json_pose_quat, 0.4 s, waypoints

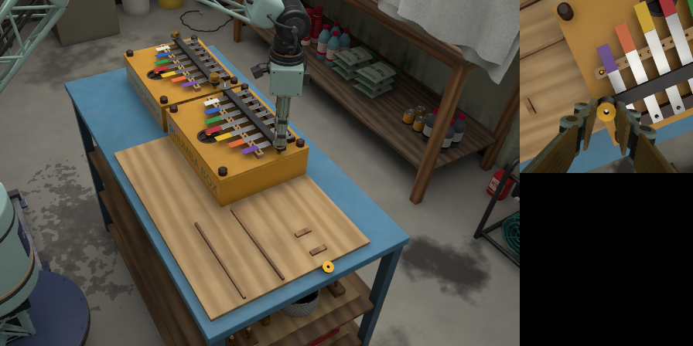R 850 -302 190, 0 0 -100, 52 85 0, 29. Base. Camera 206 -1215 1072, 39 62 -68, 86 -51 3
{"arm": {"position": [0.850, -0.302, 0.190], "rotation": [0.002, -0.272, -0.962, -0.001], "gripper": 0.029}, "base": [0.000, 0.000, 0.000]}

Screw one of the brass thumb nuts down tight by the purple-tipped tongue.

{"arm": {"position": [0.852, -0.302, 0.184], "rotation": [0.000, -0.272, -0.962, -0.001], "gripper": 0.022}}
